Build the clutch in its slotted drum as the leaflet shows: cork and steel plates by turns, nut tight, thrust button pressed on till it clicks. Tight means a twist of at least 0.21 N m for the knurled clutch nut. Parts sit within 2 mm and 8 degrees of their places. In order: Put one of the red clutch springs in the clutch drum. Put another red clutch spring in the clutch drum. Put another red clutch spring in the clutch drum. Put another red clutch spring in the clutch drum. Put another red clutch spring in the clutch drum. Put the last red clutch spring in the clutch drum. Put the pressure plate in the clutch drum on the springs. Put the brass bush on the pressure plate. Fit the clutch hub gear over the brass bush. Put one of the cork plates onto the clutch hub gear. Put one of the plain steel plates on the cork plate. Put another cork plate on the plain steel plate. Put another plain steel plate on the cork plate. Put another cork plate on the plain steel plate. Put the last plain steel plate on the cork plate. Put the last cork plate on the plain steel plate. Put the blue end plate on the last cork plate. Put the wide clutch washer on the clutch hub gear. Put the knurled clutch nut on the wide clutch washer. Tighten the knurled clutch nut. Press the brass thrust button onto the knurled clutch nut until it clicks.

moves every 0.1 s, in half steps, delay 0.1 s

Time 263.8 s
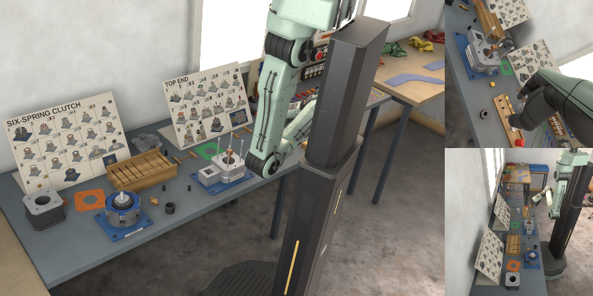C535 R580757644503597522408494539026t519525649i520587651m508552590r487548580e553729566

R500590506469500509500
R500572504478500506500
R500550502490500503500
R500524500
R500506498500502500500
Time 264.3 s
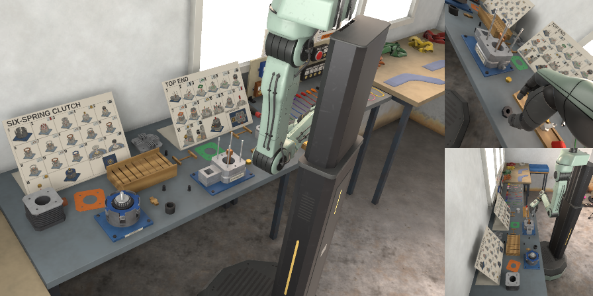C535 R580777644497600501408497539026t519525649i520587651m508552590r487548580e557729571

hold
hold
R500514502t500502500i500497500
R500528500t500504499i500495499
R500534500t501508499i501491499m500500497r500500498
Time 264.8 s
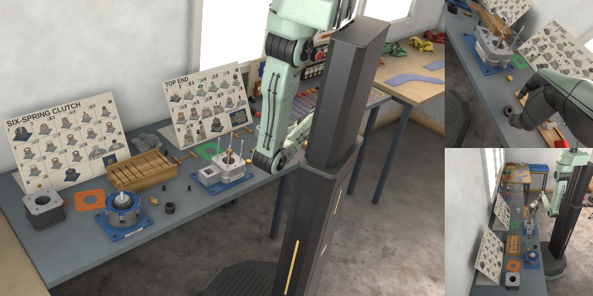C535 R580779644497600501408497540025t519525649i520586651m508552590r487548580e557729570

R500534500t500502500i500499500m500501500r500500501
R500530500r500500501
R500524500r500500501
R500514500m500500501
Rt500499500
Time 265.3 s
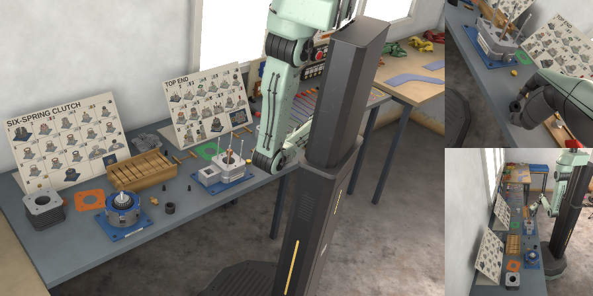C535 R580787644497600501408497540021t520529649i520584650m508553589r487548580e557729570

Rt500503500i500495500
Rt500505500i500493500
hold
Ri501493500
Rt500505500i501493500
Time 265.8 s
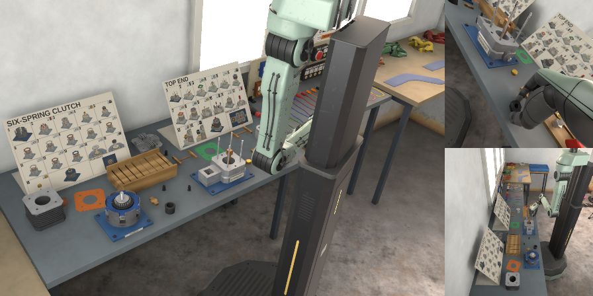C535 R580787644498600501408498540017t520530649i520579651m508552590r487548580e557729570

Rt500506500i501493500
Rt500503499i500496499
Rt500507498i501493497m500500498r500500498
Rt500511497i501490496m500500496r500500496
Rt501512497
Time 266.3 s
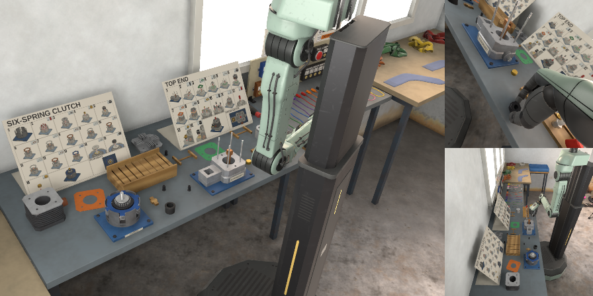C535 R580787644498600501408498540014t520530649i521574650m508553589r487548579e557729570

Rm500500496r500500496
Rm500500496r500500497
Rm500500496r500500497
Rm500500496r500501497
hold
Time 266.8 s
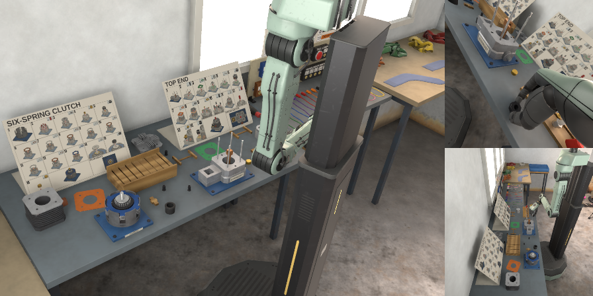C535 R580787644498600501408498540014t520530649i521574650m508553582r487548573e557729570

R498492500t501512498m500500496r500501497
R498470500502500502500
R498440498510500497500t501512498m500500497r500501497
R498416494522500494500m500501497
R497404492529500492500
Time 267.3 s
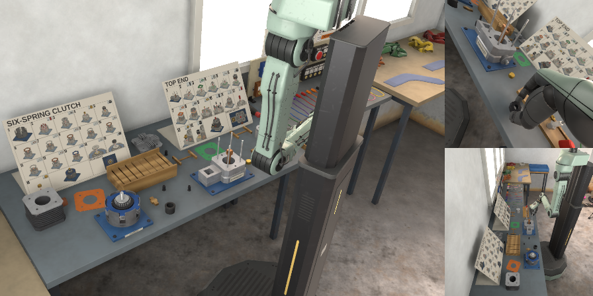C535 R580778644500600507408497540013t520531649i521575650m508553578r487550569e554729567

R498398494531498491500r500502499
R496398494531498491500
R492404495531498491500
R481414493530496494500
R467426493526494498500
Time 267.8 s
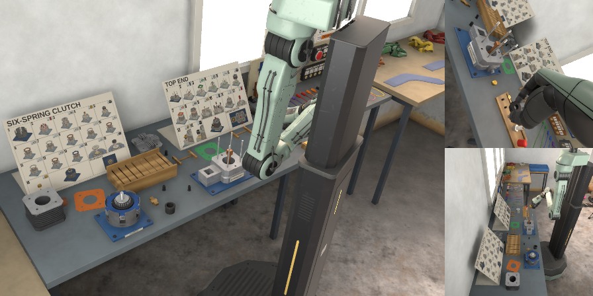C535 R579750644508593536407493537014t520532649i521575650m508554576r487552568e546728560

R453442492524490502500
R439458491522486504500
R423474490519484509500
R411486491515482511500
R405494490511480511500
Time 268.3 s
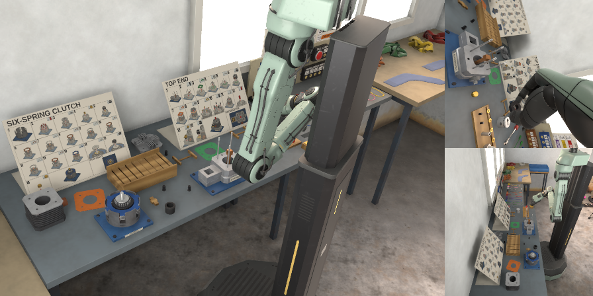C535 R562737642499584555404484524014t520532649i521575650m508554576r487552568e537725550

R405500490505478510500
R411500491498480506500
R421500492494482504500
R431498494490484503500
R435498493488486501500
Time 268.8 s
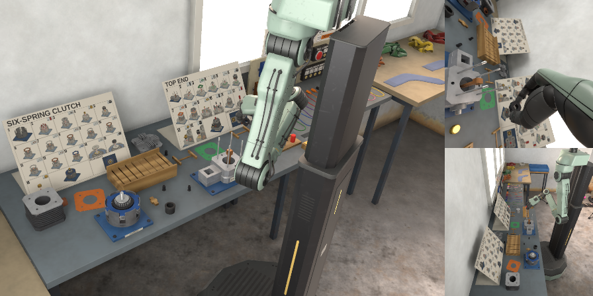C535 R537737640486584553402479507014t520532649i521575650m508554576r487552568e544723538

R437498495486488497500
R441498495482488495500
R444498497482488495500
R442498497482488495500
R437498495480486496500
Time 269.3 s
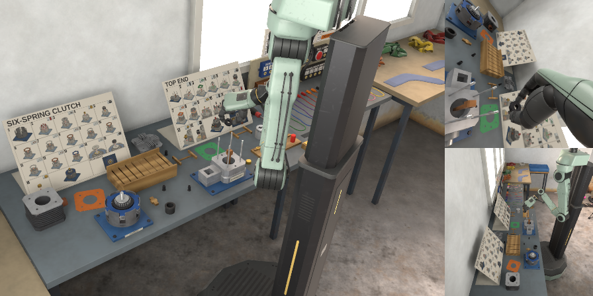C535 R520737638485591537401484499014t520532649i521575650m508554576r487552568e558726546

R433498493477486494500
R429500492475486492500
R421500490477484492500
R415498487479482492500
R406498480483478493500
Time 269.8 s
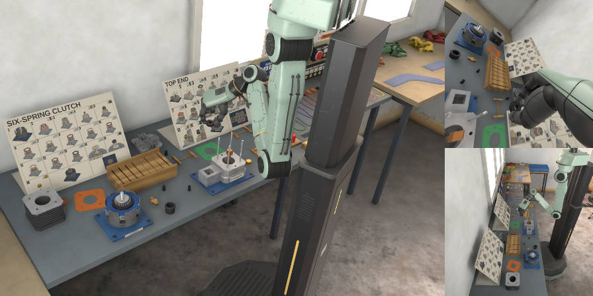C535 R501737634489598516401491487014t520532649i521575650m508554576r487552568e559729568

R400500474487476493500
R397500470491476493500
R399498466494474495500
R400498458494472496500
R404500452496472498500
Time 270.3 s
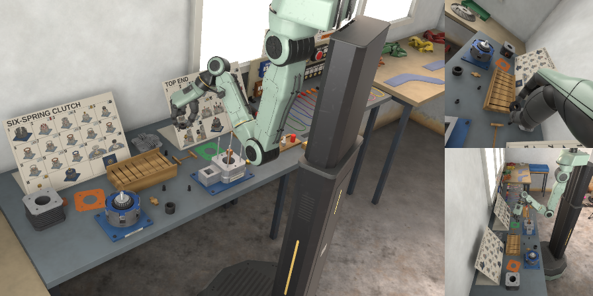C535 R476737627495600506405497468014t520532649i521575650m508554576r487552568e550728582

R409500445498470500500
R415498439500468502500
R420498430500468502500
R428500424500466502500
R437500415500466502500
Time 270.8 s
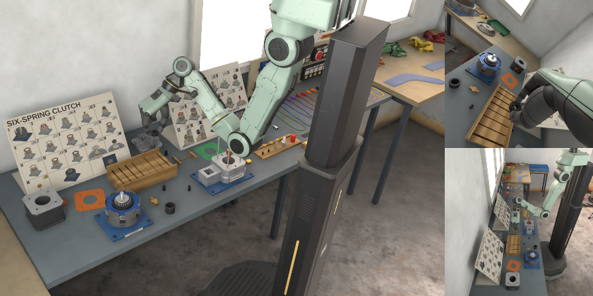C535 R452737610496600503419499441014t520532649i521575650m508554576r487552568e535725588

R444500408500466502500
R456500403500466502500
R466500400500466502500
R474500398500466500500
R479498395500466498500
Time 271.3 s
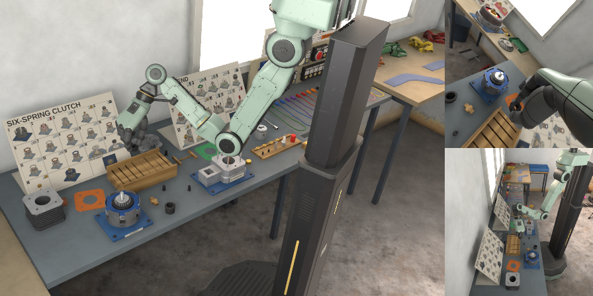C535 R437738582495600503445500416014t520532649i521575650m508554576r487552568e522722583

R485500395500466498500
R489502395500468496500
R494504398500470496500
R497514408500472496500t502511498
R497538438500480496500
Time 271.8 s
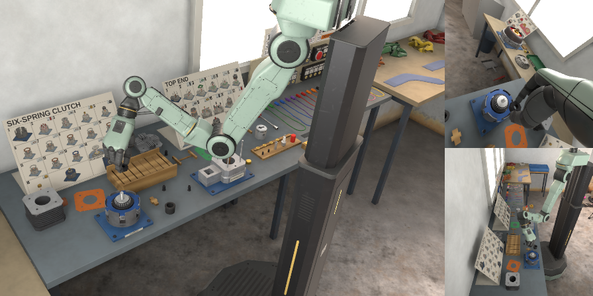C535 R434739553497600503473502404013t520532649i521575650m508554576r487552568e514720575

R499562468500490498500
R501564490
R502548500
R500526502
hold
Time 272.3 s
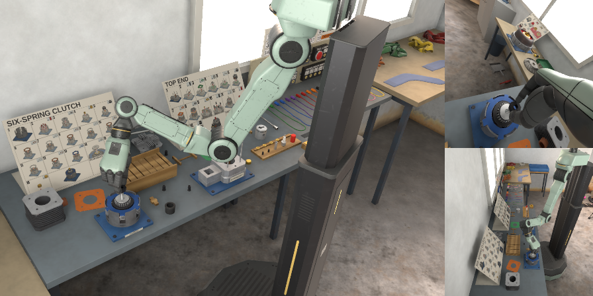C535 R434752547499600503480503402013t520532649i521575650m508554576r487552568e517721573

hold
hold
R500510500500500498500
R500522500500500496500
R500526498
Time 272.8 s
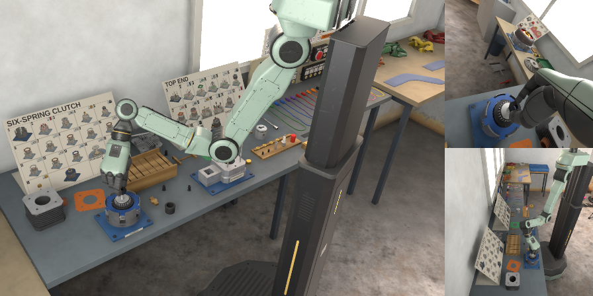C535 R434755547500600503480503402013t520532649i521575650m508554576r487552568e517721573

R500522500
R502516504496500500500
R502508506494500500500
R502504504496500500500
hold
